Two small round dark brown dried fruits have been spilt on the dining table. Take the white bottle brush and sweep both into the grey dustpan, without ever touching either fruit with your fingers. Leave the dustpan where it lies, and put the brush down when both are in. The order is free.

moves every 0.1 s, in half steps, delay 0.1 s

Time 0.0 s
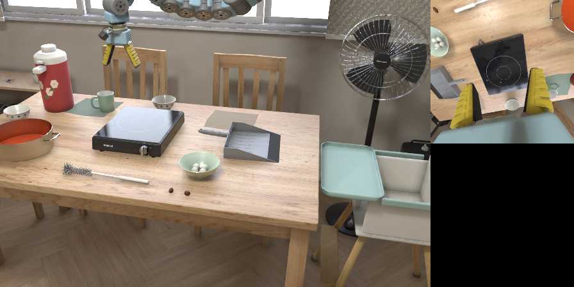C527 R411624637500600500402500519092e456567671

hold
B500496500
B500485500
B499470500
B499457500
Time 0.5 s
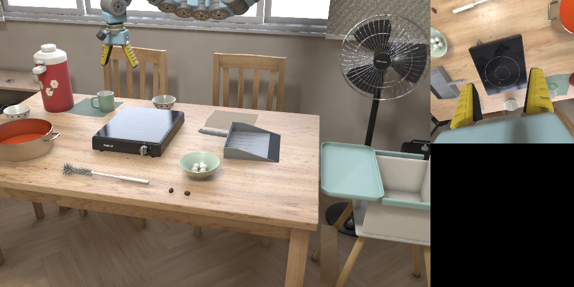C527 R407624638500600500402500519092e453567671

B499448500
B499443501
B499443501
B499448500
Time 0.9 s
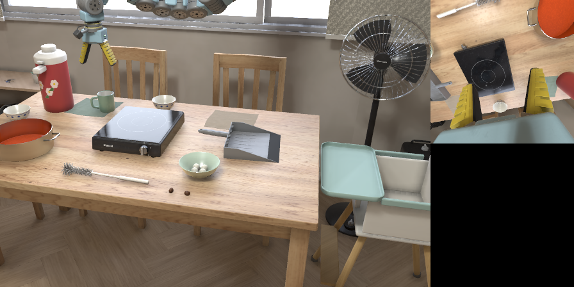C527 R384624643500600500402500519092e432567676

B499456500
B499468500
B500482500
hold
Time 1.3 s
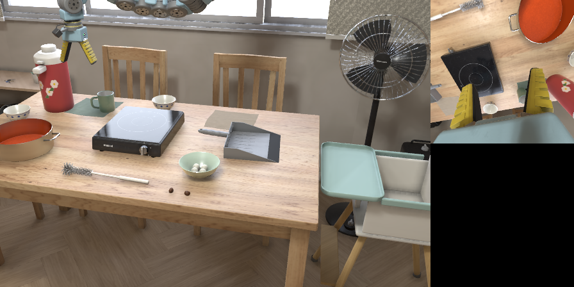C527 R365624647500600500402500519092e411567680

hold
hold
hold
hold
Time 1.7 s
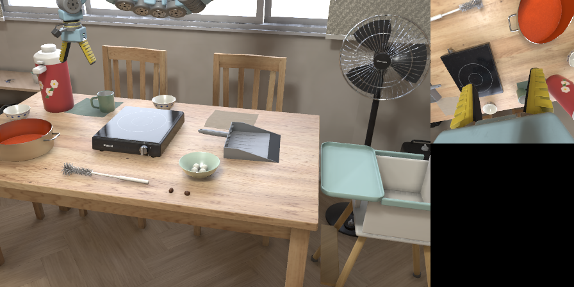C527 R366624647500600500402500519092e411567680

hold
R500506500
R500518500e500518500
R500530500e500532500
R502540501e500542500
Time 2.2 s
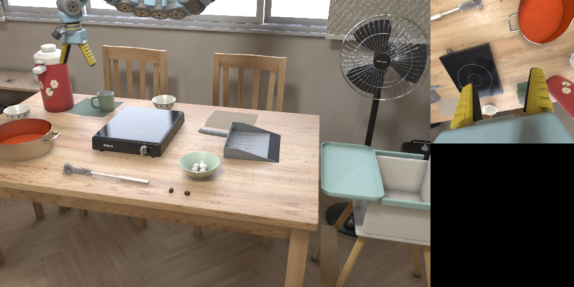C527 R366627647500600500402500519092e411568680

R500548500e500548500
R500558500e501554498
R500554500e500550500
R500540500e500538500
